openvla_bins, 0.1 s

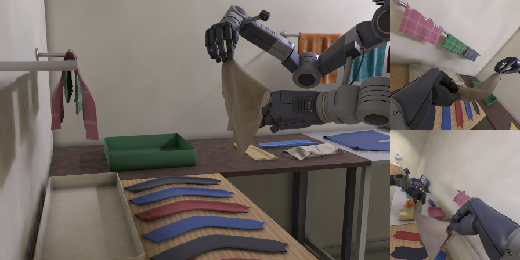R 88 -193 1141, 0 92 -40, -40 -37 -84, 0, tips 14 39 126, 22 50 126, 5 50 127, -13 47 122, -27 49 109. L 173 -45 929, -13 12 98, 99 7 13, 0, tips 14 -40 125, 23 -49 125, 4 -48 126, -13 -47 122, -28 -49 109. Base. Camera 468, 0 -98 -19

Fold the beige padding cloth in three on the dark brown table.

128 137 130 127 130 125 0 128 128 128 128 128 128 128 128 128 128 128 128 128 128 128 127 129 126 118 126 127 0 128 128 128 128 128 128 128 128 128 128 128 128 128 128 128 128 128 128
